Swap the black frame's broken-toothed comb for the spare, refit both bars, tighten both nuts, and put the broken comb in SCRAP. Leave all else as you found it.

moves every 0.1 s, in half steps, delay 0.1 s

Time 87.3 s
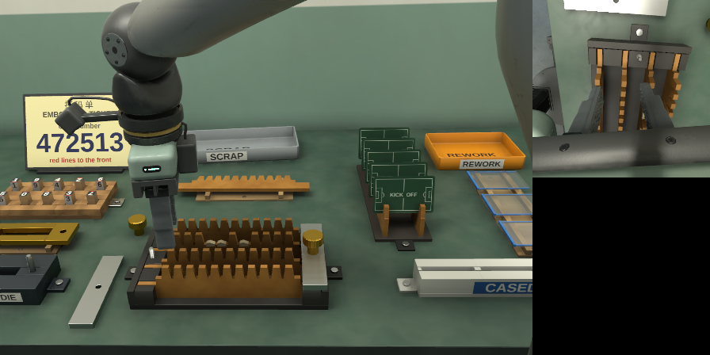C528 R469590385500600500500500600041e539500337

R559500503500602498497
R559498505498602498497
R557498506500602500500
R559498505500602500500
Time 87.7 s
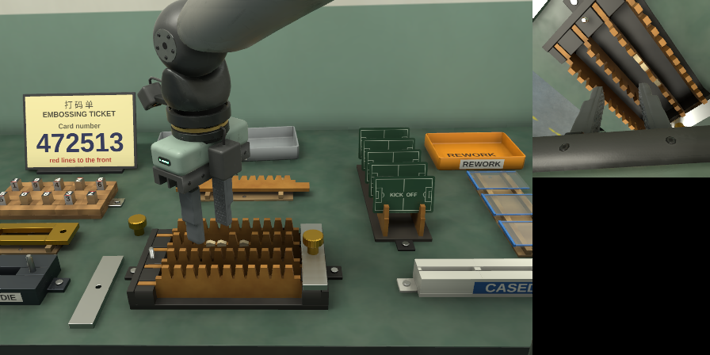C528 R482590386500600500570500572038e544497331

R559500503500602500500
R559500503500602500500
R559498503500602500500
R559498503500600500500
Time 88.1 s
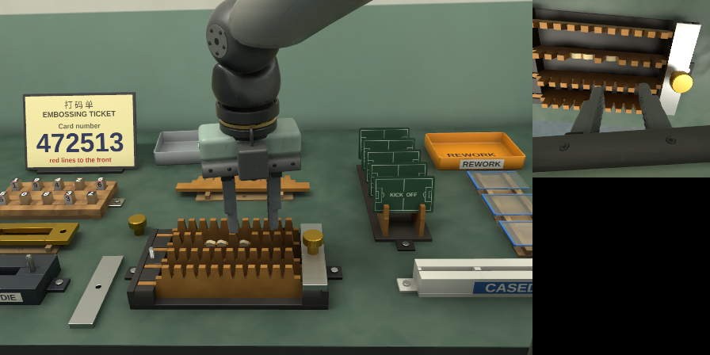C528 R495590387500600500600500502038e550495325

R557500504500600500500
R553500504500592500500
R545502505498578498500
R530512503498554500500
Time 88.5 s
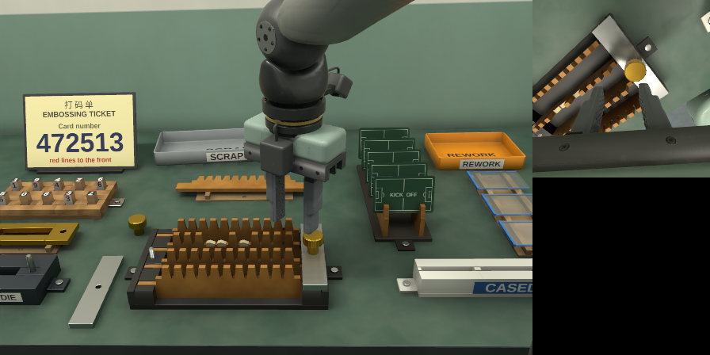C528 R507590388499600500575501434038e555493321

R516526502500530500500
R508532499502512500500
R502530500
R500516500
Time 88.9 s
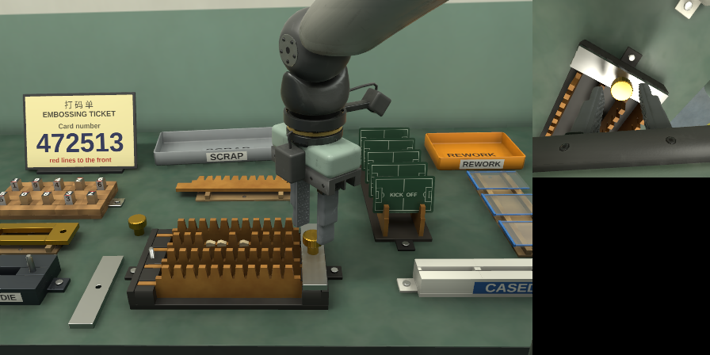C528 R512594388500600500554500416038e556493321

hold
hold
hold
R500500500500500500462
hold
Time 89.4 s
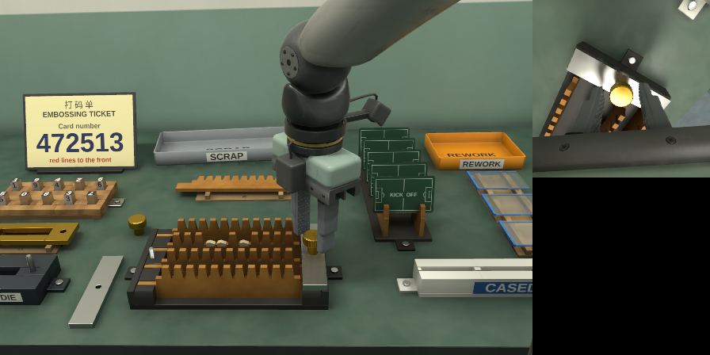C528 R512597388500600500554501416038e555493322

hold
hold
R498500500500492500500
R498500500500454500500
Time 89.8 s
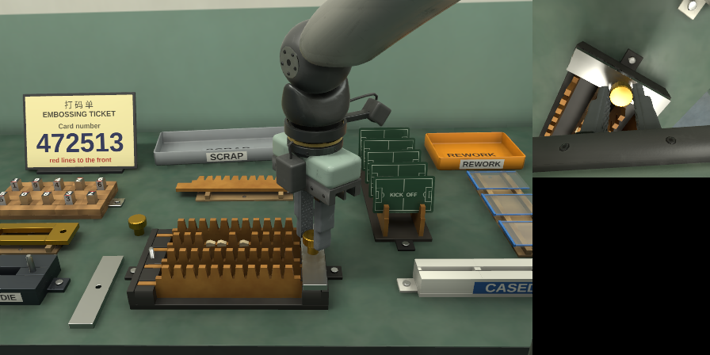C528 R512597388500600500554501416024e555493322

R498500500500412500500
R498498500500392498500
R498498500500388498500
R498498500500388500500
